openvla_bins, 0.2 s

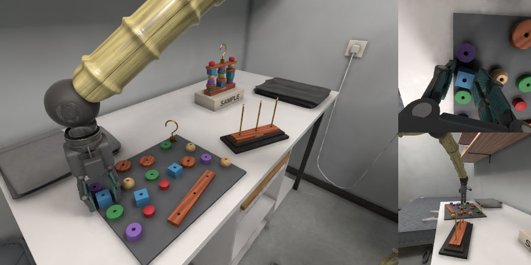R -228 145 504, -1 86 52, 83 -28 47, 44. Camera 1204, 1 -86 -52

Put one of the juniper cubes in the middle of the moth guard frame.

128 128 128 128 128 128 37
